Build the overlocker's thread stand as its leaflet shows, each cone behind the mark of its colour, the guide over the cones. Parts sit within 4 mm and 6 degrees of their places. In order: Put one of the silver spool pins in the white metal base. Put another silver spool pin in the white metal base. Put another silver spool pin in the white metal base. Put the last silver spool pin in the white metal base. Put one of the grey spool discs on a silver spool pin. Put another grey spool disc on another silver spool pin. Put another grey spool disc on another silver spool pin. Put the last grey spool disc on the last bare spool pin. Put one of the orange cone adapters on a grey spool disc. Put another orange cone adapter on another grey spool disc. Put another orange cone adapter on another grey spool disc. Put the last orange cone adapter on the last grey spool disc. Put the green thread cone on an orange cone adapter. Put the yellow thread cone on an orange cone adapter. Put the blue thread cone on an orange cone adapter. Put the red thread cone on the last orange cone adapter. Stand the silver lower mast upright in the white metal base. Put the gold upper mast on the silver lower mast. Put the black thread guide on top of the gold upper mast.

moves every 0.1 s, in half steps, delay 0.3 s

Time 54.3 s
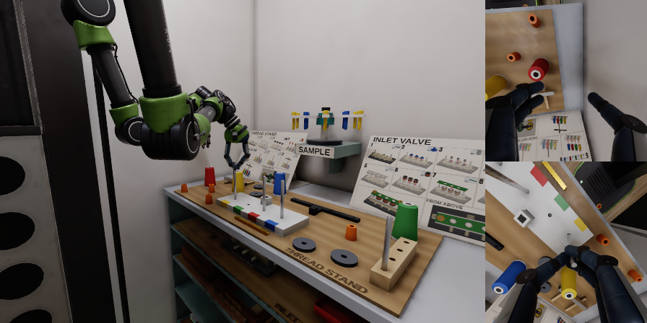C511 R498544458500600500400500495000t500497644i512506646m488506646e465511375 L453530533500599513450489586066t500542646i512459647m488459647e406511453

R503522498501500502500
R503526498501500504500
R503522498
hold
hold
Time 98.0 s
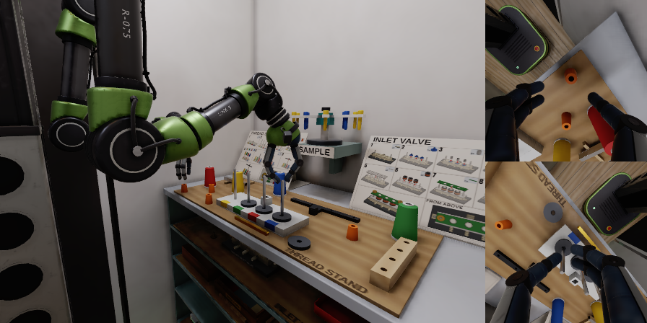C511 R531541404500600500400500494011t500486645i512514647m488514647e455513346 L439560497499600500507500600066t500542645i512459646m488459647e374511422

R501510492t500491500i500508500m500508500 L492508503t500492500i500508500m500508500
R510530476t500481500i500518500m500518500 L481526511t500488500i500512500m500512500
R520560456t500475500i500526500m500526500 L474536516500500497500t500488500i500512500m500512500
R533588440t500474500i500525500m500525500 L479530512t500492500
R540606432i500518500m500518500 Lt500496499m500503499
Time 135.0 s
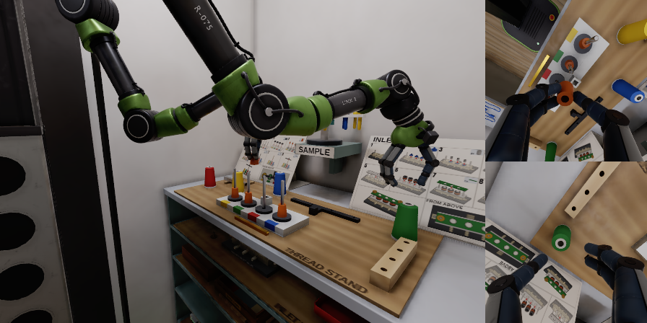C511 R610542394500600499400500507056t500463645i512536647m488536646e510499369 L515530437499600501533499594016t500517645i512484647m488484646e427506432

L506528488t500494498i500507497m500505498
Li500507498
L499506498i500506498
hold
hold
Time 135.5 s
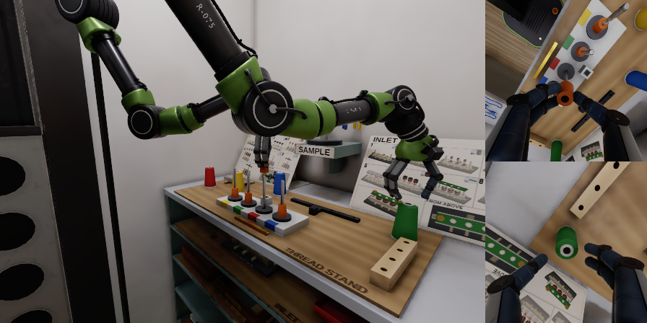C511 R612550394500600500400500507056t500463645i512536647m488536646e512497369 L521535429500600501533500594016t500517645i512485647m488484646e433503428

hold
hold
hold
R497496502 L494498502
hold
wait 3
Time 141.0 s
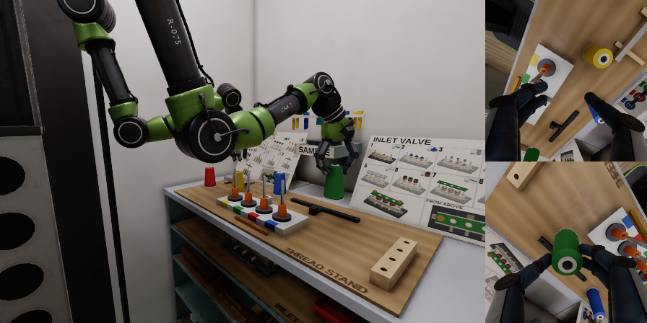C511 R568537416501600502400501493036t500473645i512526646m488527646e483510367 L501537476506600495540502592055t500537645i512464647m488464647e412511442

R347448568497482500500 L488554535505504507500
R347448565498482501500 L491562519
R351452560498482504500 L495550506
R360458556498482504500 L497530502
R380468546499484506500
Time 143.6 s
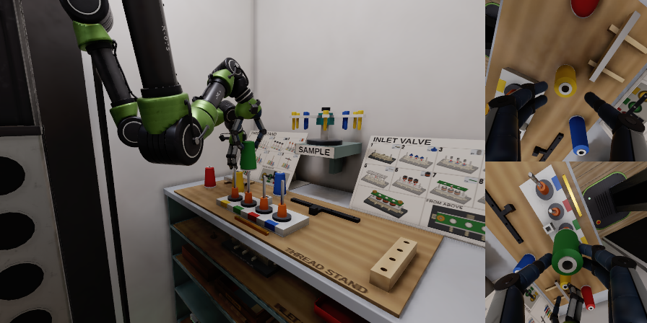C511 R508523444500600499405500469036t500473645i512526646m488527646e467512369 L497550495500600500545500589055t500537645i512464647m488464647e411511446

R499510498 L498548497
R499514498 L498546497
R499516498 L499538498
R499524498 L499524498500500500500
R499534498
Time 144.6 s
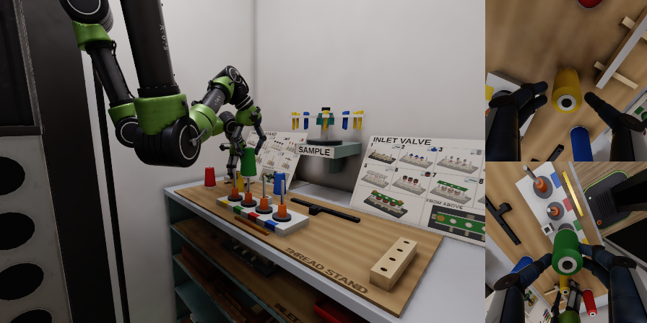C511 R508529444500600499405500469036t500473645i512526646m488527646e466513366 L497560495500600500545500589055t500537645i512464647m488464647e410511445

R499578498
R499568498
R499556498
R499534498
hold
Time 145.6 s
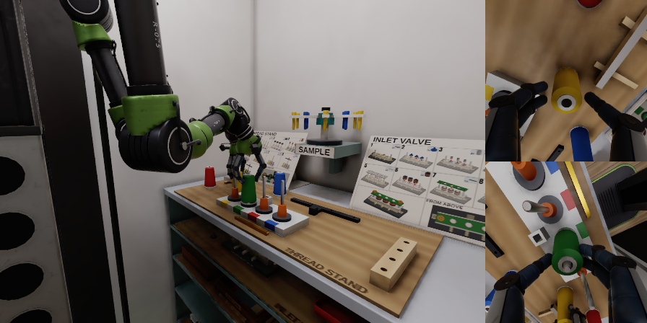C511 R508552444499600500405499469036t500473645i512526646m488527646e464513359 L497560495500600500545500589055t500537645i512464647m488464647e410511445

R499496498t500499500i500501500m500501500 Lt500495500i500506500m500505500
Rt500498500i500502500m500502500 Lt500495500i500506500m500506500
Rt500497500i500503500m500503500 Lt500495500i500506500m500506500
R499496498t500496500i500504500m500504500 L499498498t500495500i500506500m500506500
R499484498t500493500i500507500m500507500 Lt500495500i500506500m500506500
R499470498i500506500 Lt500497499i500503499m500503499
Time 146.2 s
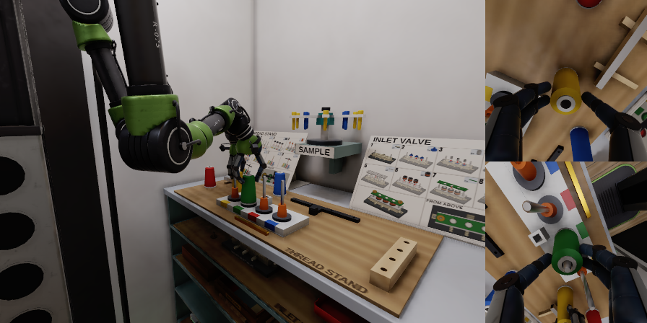C511 R508552444499600500405499469040t500471645i512528646m488528646e464513359 L497561495500600500545500589045t500532645i512470647m488469647e410511445

R502454499501502502500 Lt500491498i500507498m500507498
R507446500503504500500 L499496498t500485495i500512496m500511496
R524446503506510501500t500499500 L499480498t500483495i500513496m500513496
R542452504511520502500i500501500 L498458494t500483495i500514496m500513496
R571460506515532504500 L499430481
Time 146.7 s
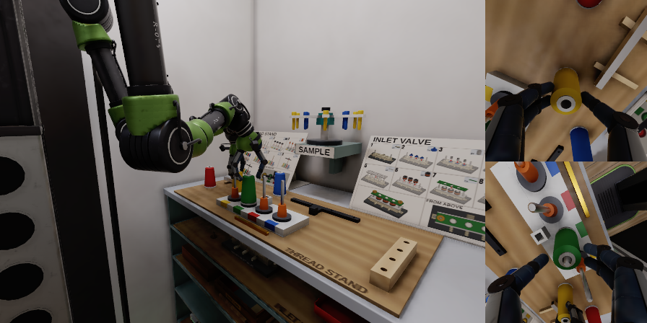C511 R509549444499600500405499469054t500464645i512535646m488535646e464513359 L497561495500600500545500589037t500529646i512474647m488474647e410511445

R593468507521542505500 L499406464
R616478511523550508500 L499384440
R627490510526554509500 L496372419
R632506509525554511500 L497370396
R626518508523552511500 L496378380
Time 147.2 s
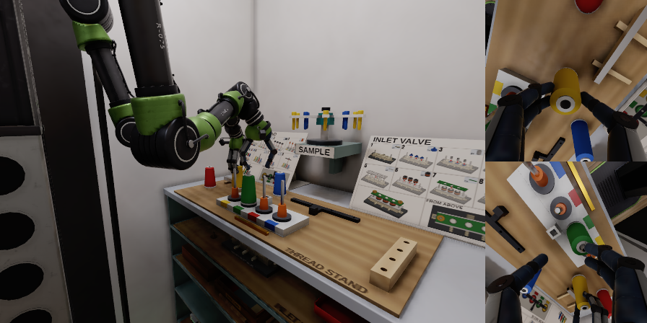C511 R518540445498600508401499483055t500464645i512536646m488535646e467513364 L497552493500600500545500589035t500527645i512475647m488474647e410511445

R610528505521544512500 L495392376
R588528503517536510500 L494410381
R554522500512524506500 L495432400
R527510500 L495456420
R507504500 L496488446
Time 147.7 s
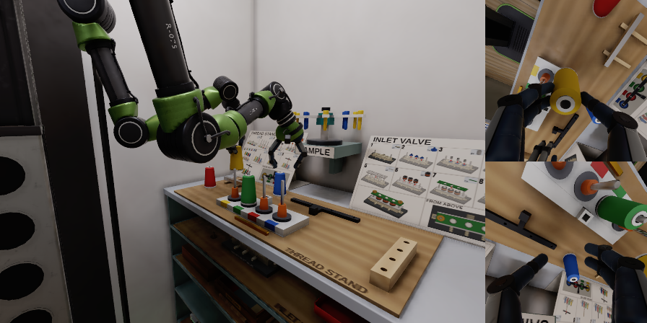C511 R543541447496597525402491518055t500464645i512536646m488536646e477510371 L497528474500600501545499589035t500527645i512475647m488474646e413511441

L497512465
L497518482
hold
L498506497
hold
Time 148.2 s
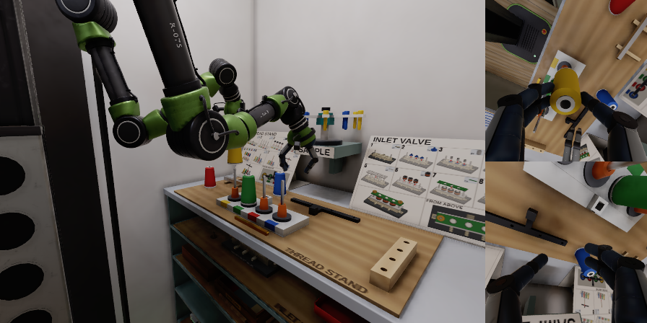C511 R550544447496595531405487527055t500464645i512536646m488536646e480510373 L496521459500600500545500589035t500527645i512475647m488474646e414510438

hold
hold
hold
hold
R497498500
hold
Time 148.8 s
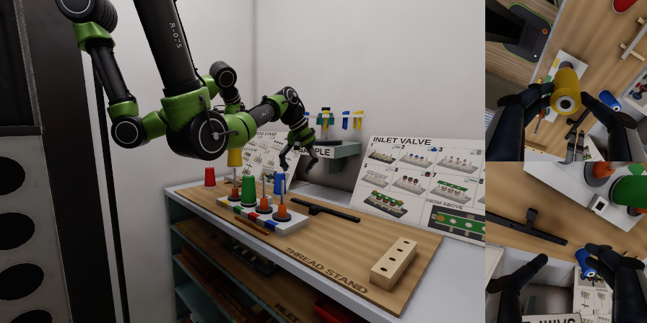C511 R550544447496595531405487527055t500464645i512536646m488536646e480510373 L496523458500600500545500589035t500527645i512475647m488474646e414511438

hold
L497500500
R497498500 L497502500
L496508501
L498510501
L497514500
L497514500
L497524500
L499534498
L499552498
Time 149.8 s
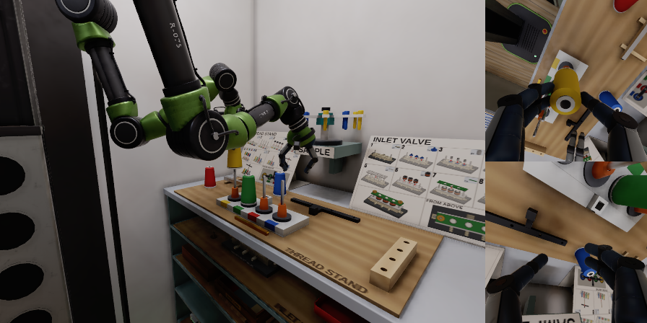C511 R550544447496595531405487527055t500464645i512536646m488536646e480510373 L496524458500600500545500589035t500527645i512475647m488474646e413511438

L499566498
L497574500
L497578500500500500500
L497580500
L499578498
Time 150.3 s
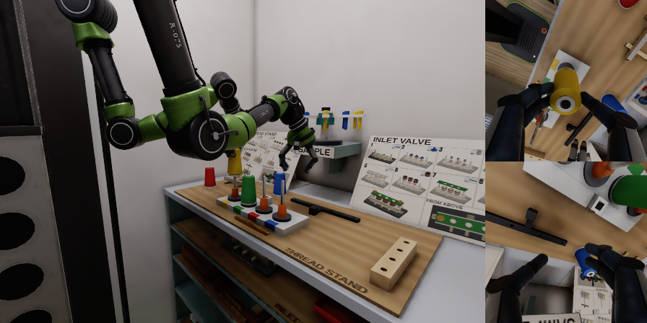C511 R550544447496595531405487527055t500464645i512536646m488536646e480510373 L496532458499600500545500589035t500527645i512475647m488474646e409512437

L499568498
L499554498
L497534500
hold
L497506500500500500500
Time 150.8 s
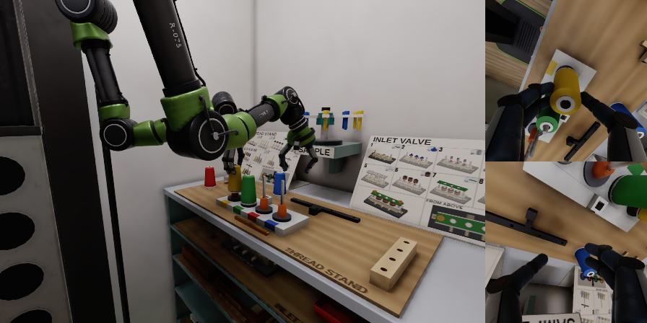C511 R550544447496595531405487527055t500464645i512536646m488536646e480510373 L496548458499600500545501589035t500527645i512475647m488474646e405513437

hold
hold
hold
L499496498t500492498i500507498m500507498
Lt500499500i500501500m500501500
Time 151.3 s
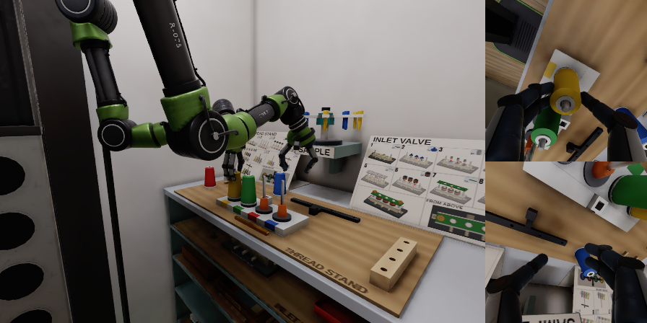C511 R550544447496595531405487527055t500464645i512536646m488536646e480510373 L496553458499600500545501589035t500527645i512475647m488474646e403513437

Lt500502500i500498500m500498500
Lt500503500i500497500m500497500
Lt500503500i500496500m500496500
L500494500t500507500i500491500m500492500
L498482501
L498468501t500505500
L497456502
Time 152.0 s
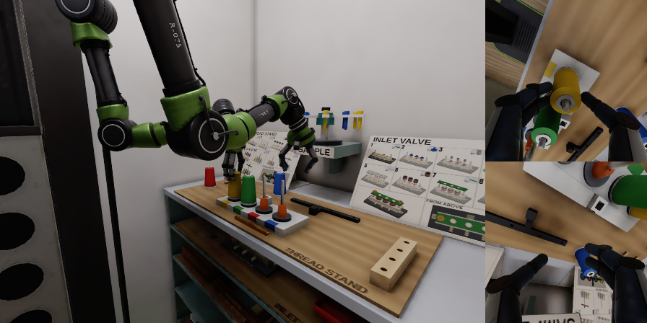C511 R550544447496595531405487527055t500464645i512536646m488536646e480510373 L496552458499600500545501589043t500531645i512471647m488471647e404513437

R496498505500502500500 L495450506
R488500528500508497500 L485454520
R479504560498518494500 L475464537
R464506597497532490500 L459476563500498500500
R453506624497542485500 L444484587
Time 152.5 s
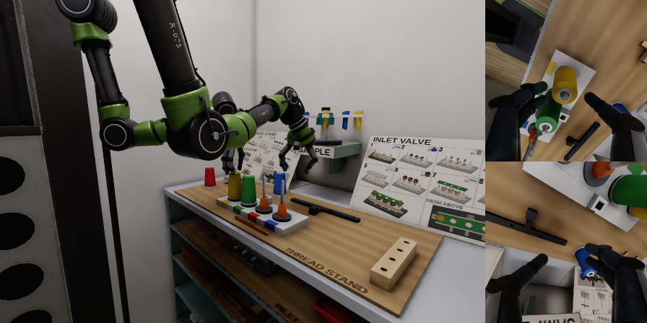C511 R550544448496595531405487528055t500464645i512536646m488536646e480510373 L496545459499600500545500589055t500537645i512464647m488465647e405513437

R447504636499550481500 L433492609500496500500
R448502633499550481500 L423496623500494500500
R455504613501544484500 L422498632502490499500
R466508590502534489500 L419500634502490499500
R481520563503524493500 L422502635502488499500
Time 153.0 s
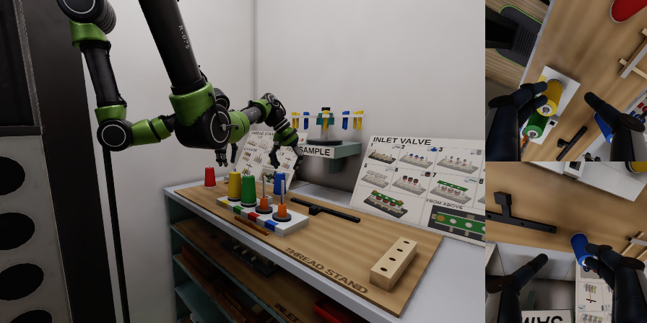C511 R544545468511595528414495550055t500464645i512536646m488536646e481506385 L487541474499600499544501590055t500537645i512464647m488465647e401513439

R492530540 L420504633503490500500
R500528520 L426506627503490500500
L432510618503492500500
L445514598503492500500
L456522576
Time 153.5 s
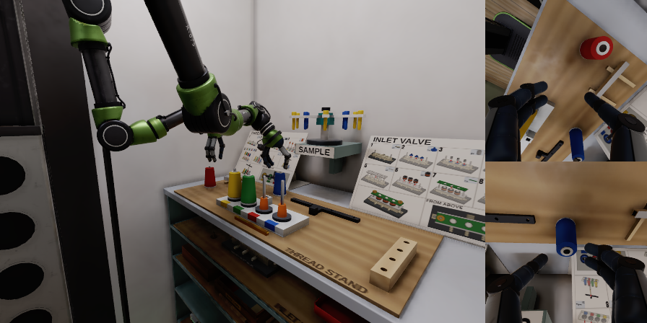C511 R539549484523594525425500566055t500464645i512536646m488536646e481498401 L472542501500600499538501593055t500537645i512464647m488465647e397513440

L469532549
L483538527
L491532511
hold
hold
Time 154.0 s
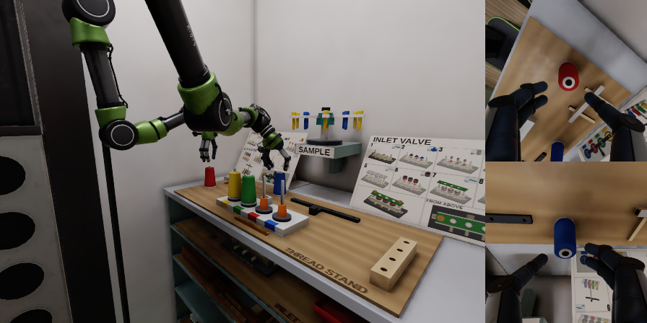C511 R540550485523594525425500567055t500464645i512536646m488536646e481497402 L463546519500600500534500594055t500537645i512464647m488465647e398513444

hold
R499498498
hold
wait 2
R500498497
hold
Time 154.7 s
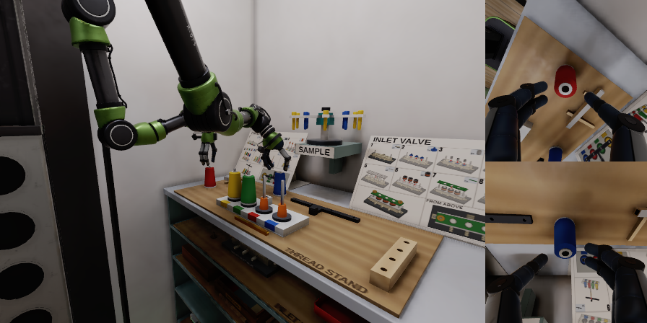C511 R540550485523594525425500567055t500464645i512536646m488536646e481497402 L462550520500600500534500594055t500537645i512464647m488465647e397513443

R502498496
hold
R500498497
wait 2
R503512500
R507526503
R512540506
R513546508
R511542509
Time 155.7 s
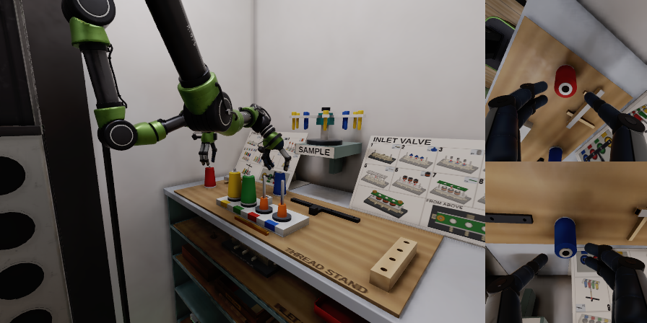C511 R540551485523594525425500567055t500464645i512536646m488536646e482497402 L462550520500600500534500594055t500537645i512464647m488465647e397513443

R507536507
hold
hold
R500502497
hold
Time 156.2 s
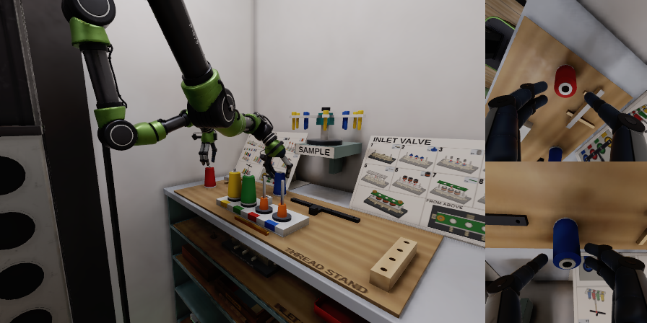C511 R542559487523594525425500567055t500464645i512536646m488536646e483494405 L463550520500600500534500594055t500537645i512464647m488465647e397513443

hold
hold
R499500498t500505500i500495500m500495500
hold
R499500498
Rt500504500i500495500m500495500
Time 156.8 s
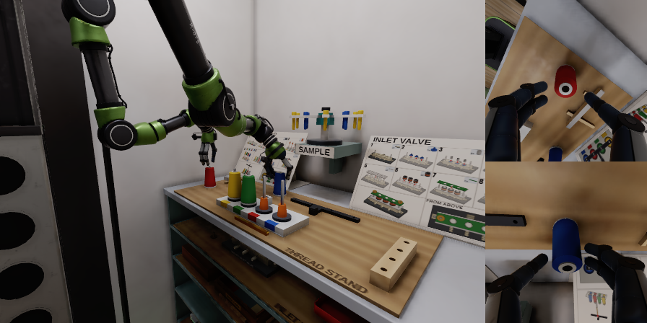C511 R543560487523594525425500567055t500464645i512536646m488535646e484494406 L462550520500600500534500594055t500537645i512464647m488465647e397513443

Rt500504500i500495500m500495500
Rt500504500i500495500m500495500
Rt500504500i500495500m500495500
Rt500499500i500499500m500500501
Rt500505499i500496499m500496499
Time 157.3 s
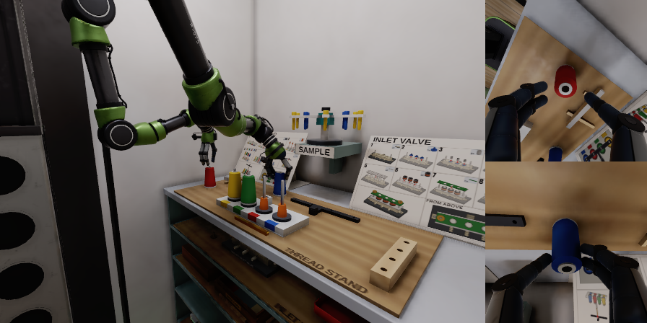C511 R543561487523594525425500567041t500470645i512528646m488528646e484493406 L462550520500600500534500594055t500537645i512464647m488465647e397513443

R499496496t500512497i500492498m500491498
R499484496t500517495i500488497m500487496
R500470490i500488497
R497458475t500515495i500486496m500486496
R497454455503498500500t500515496
R494448426
R492444400500496500500
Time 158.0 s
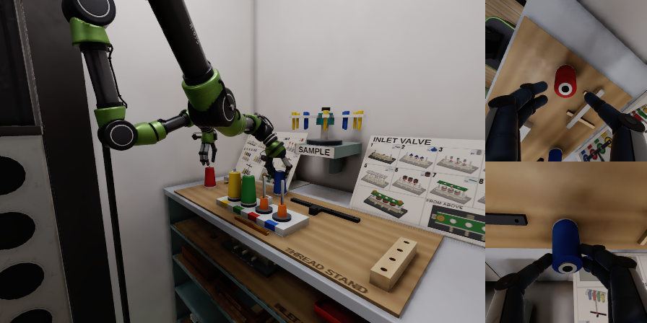C511 R543558487523594525425500567036t500473645i512527646m488526646e484494405 L463550520499600500534500594055t500537645i512464647m488465647e397513443

R490438379500494500500
R488434366500494500500
R486430360500492500500
R484426357500492500500
R484424357500492500500
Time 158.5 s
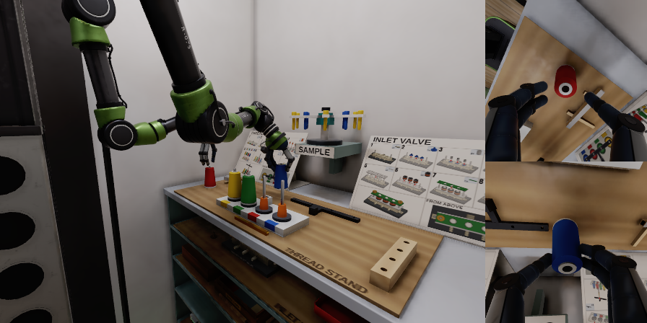C511 R541548471522594527424499565036t500473645i512526646m488526646e479503391 L462550520500600500534500594055t500537645i512464647m488465647e397513443

R482424358499494498500
R483424360497494500500
R482426361497494500500
R483430370498494501500
R484440381500494500500
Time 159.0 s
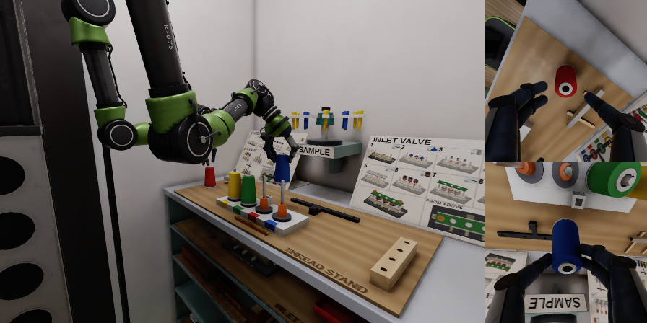C511 R537533443521594528421499561036t500473645i512526646m488526646e472511370 L463550520500600500534500594055t500537645i512464647m488465647e397513443

R486454402500494500500
R489470422
R490492445
R494510465
R496516481
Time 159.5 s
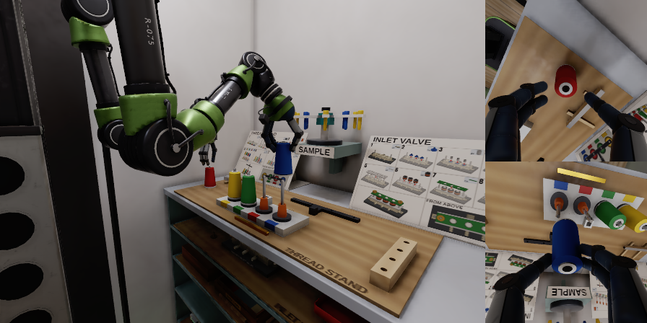C511 R534521420519594529418499557036t500473645i512526646m488526646e464514356 L463550520500600500534500594055t500537645i512464647m488465647e397513444

hold
hold
hold
hold
hold
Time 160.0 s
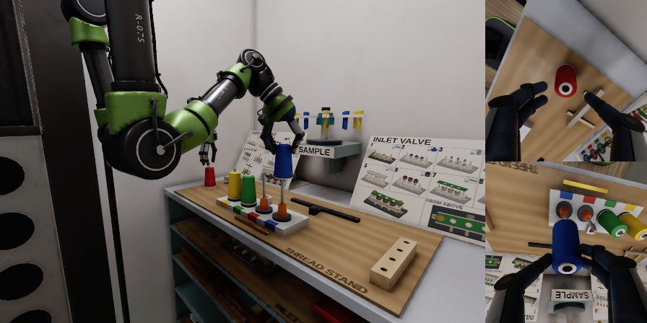C511 R533523414519594529418499557036t500473645i512526646m488526646e460514351 L463550520499600500534500594055t500537645i512464647m488465647e397513444

hold
R498500497 L499512498
R497504495 L499526498
R497508495 L498542497
R497510495 L498550497
R498512497 L498548497
R499516498 L499540498
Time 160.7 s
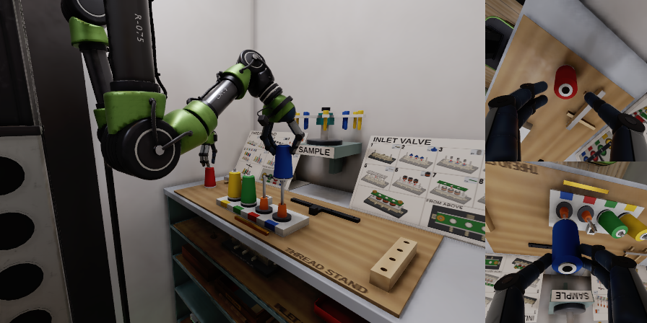C511 R533523414519594529418499557036t500473645i512526646m488526646e460514350 L463552520499600500534500594055t500537645i512464647m488465647e397513443

R499526498 L499524498
R498538501 L499512498
R497554500498500501500
R498566501
R499574498
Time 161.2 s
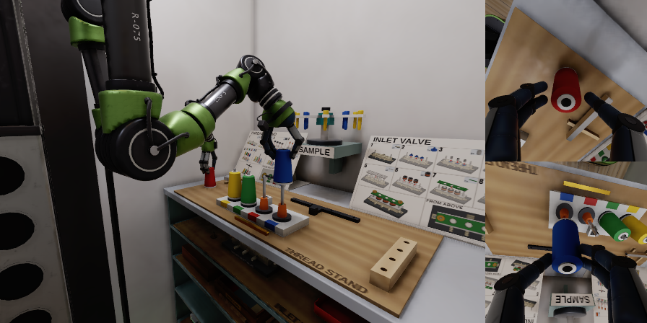C511 R533527414519594529418499557036t500473645i512526646m488526646e459514349 L462560520499600500534500594055t500537645i512464647m488465647e396513442

R500576500498500501500
R500578500
R498576501498500501500
R498566501498500501500
R497552500
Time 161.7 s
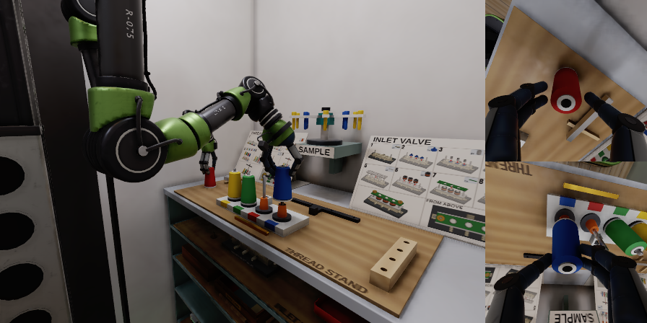C511 R533540414518594527418499557036t500473645i512526646m488526646e456513345 L463560520499600500534500594055t500537645i512464647m488465647e396513442

R499532498
hold
hold
hold
hold
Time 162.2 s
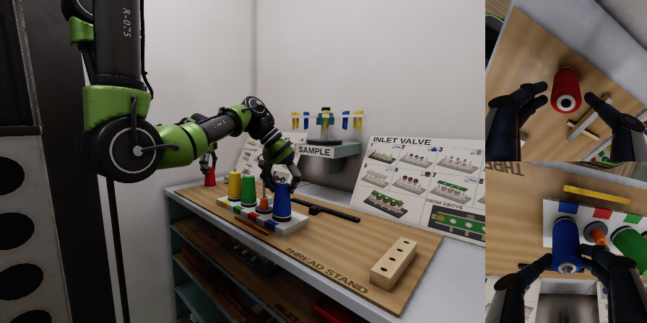C511 R533552414518595526418499557036t500473645i512526646m488526646e454513344 L463560520499600500534500594055t500537645i512464647m488465647e396513442

Rt500508498i500493498m500493498 L499500498t500495500i500505500m500505500
Rt500500501i500499500m500499500 L499502498499498498500
Rt500499500i500502500m500502500 Lt500495500i500505500m500505500
Rt500498500i500503500m500503500 Lt500495500i500506500m500505500
Rt500497499i500504500m500504500 L499498498500500500500t500495500i500506500m500505500
R498494497t500492500i500508500m500508500 Lt500495500i500506500m500505500
R495484493 Lt500501500i500506500m500505500
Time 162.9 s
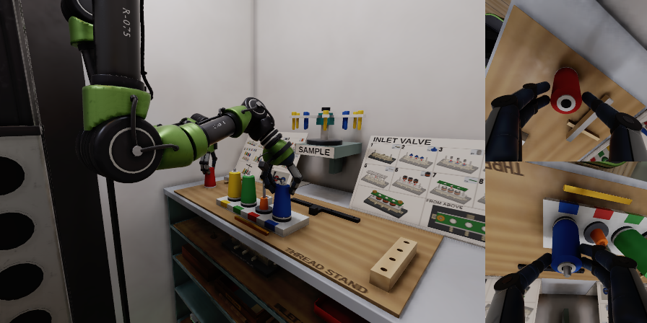C511 R533552414518595527418499557039t500471646i512527646m488527647e454513344 L463561520500600500533500594047t500532645i512468647m488469647e396513442

R492470489i500505500 Lt500501500i500501500m500505500
R492456481500502500500 Lt500496499i500503499m500502499
R494452475501506502500 L499496498t500487497i500507498m500505498
R499456461505514504500 L500484497t500483495i500511497m500509497
R507464444506524505500 L504466495t500487497i500509498m500508498
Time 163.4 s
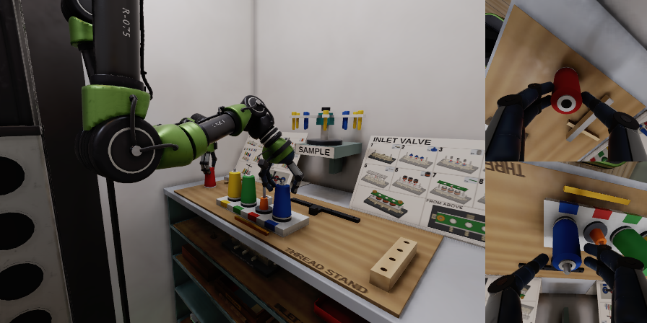C511 R532550414518595527418499557055t500464645i512535646m488535647e454513343 L463561520500600500533500594039t500530646i512474647m488475647e396513442

R515472421511536509500 L516448481502502499500i500510497m500509498
R520478400514546512500 L530436466502504499500i500511497
R525484384518554514500 L550424442502506499500t500487497m500510498
R528486374519560516500 L566416424500508500500t500486496i500513496m500511497
R531490367519562516500 L579410407501508502500t500484495i500514496m500513496
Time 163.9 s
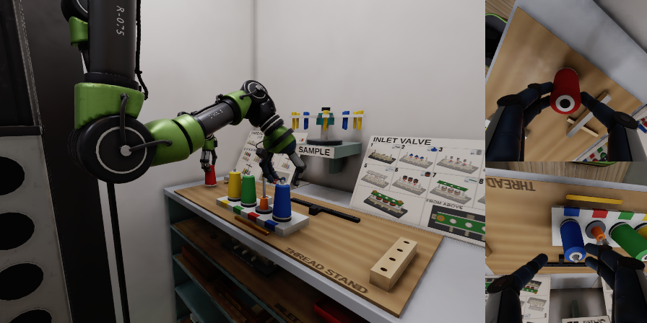C511 R533542406518594528424495565056t500463645i512536646m488536647e451513342 L463557519500600500533500594036t500527645i512474647m488474646e396513442

R533492364520562518500 L584410398501508502500
R534494362518562519500 L587412391500506500500
R533496361520562520500 L586416387500506500500
R534498358520562520500 L586422380
R531500355521562519500 L585428375497504500500
